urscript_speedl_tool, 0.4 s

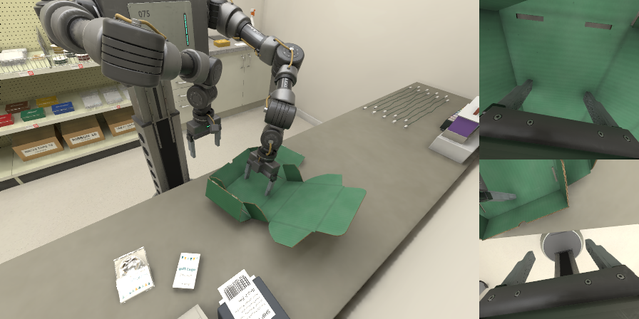R -103 499 617, -1 100 -1, -73 -2 -68, 98. L 94 613 551, -16 98 -15, 68 0 -74, 99. Camera 630, 3 66 75, 100 -4 0

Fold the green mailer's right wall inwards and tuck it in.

speedl(in_tool([0.102, -0.016, 0.027, 0.00, 0.00, -0.21]), a=5) # right
rq_move(28) # right
speedl(in_tool([0.045, 0.017, -0.038, -0.07, 0.00, -0.27]), a=5) # left
rq_move(24) # left
